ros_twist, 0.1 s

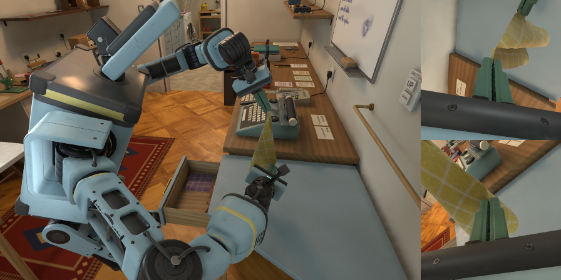R 584 -142 931, 53 82 -22, 75 -57 -33, 2. L 575 -60 1118, 48 -18 -86, -81 30 -51, 2. Base. Camera 312 -733 1459, 10 83 -55, 99 -14 -4

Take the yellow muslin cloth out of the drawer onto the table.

right_twist: {linear: {x: -0.026, y: -0.004, z: 0.017}, angular: {x: -0.27, y: 0.08, z: -0.44}}
right_gripper: {position: 0.000}
left_twist: {linear: {x: -0.001, y: 0.009, z: 0.005}, angular: {x: 0.00, y: 0.08, z: -0.02}}
left_gripper: {position: 0.000}
cmd_vel: {linear: {x: 0.000, y: 0.000}, angular: {z: 0.00}}
